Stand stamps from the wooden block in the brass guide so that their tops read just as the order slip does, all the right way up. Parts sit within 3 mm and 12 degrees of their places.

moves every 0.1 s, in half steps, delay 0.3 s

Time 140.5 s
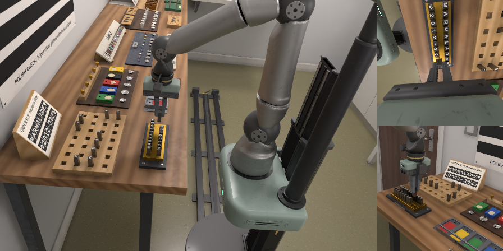C537 R493648458500600500400500499011e571545444

hold
R497518500
R497536500
R500540500
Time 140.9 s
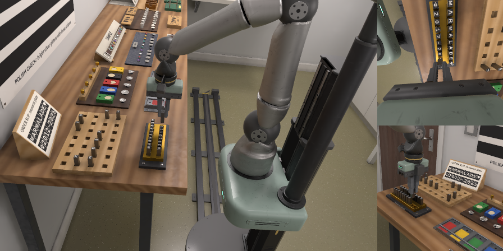C537 R495649458500600500400500499011e572545444

R501534498502500501500
R500528500
R500522500
R500514500
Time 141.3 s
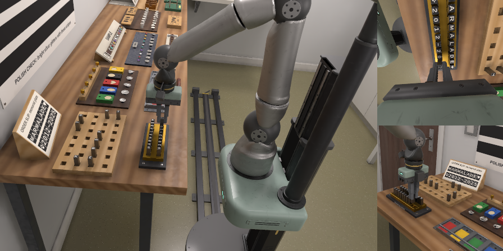C537 R495656458500600500400500499011e568545446

R500510500500500500510
R500506500500500500508
hold
hold
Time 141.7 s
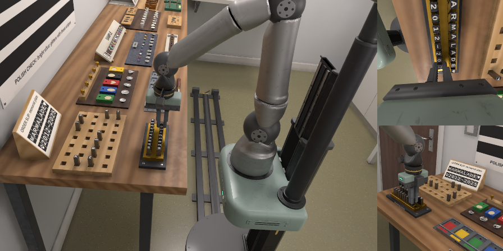C537 R495660458500600501400500499011e566546446

hold
hold
hold
R500482500
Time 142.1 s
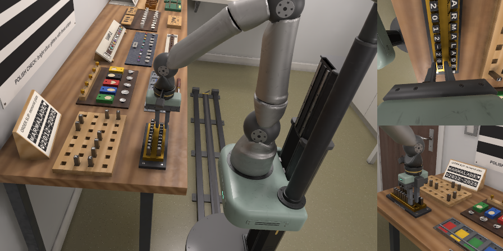C537 R495661458500600501400500499019e565546447

R500464500
R497460498
R486468492500500500504
R467482481
